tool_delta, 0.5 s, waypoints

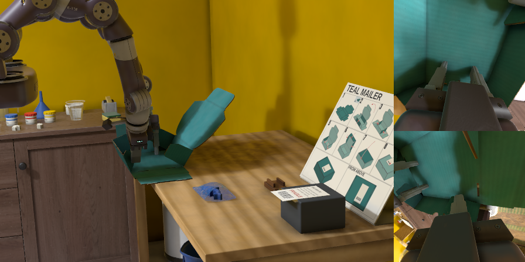R -210 505 1968, -12 89 45, 24 46 -85, 0. L -189 525 2119, 5 99 -16, -96 0 -27, 57. Base. Camera 1322, -1 21 98, 100 4 0

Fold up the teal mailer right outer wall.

R504552445500516491501 L498500510501500500499 B500500500
